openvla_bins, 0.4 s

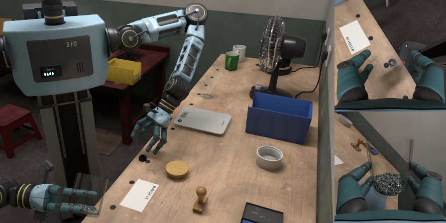R -200 221 794, 99 6 -12, -10 -26 -96, 71, tips 19 -43 130, 19 43 131, -19 44 131, -19 -43 131. L -80 109 1135, -53 85 5, -59 -41 70, 82, tips 18 49 131, 19 -49 131, -19 -49 131, -19 49 131. Camera 1527, 1 -87 -49

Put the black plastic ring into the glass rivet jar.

128 128 128 128 128 128 127 128 128 128 128 128 128 128 128 128 128 128 128 125 128 130 125 129 133 185 128 128 128 128 128 128 128 128 128 128 128 128
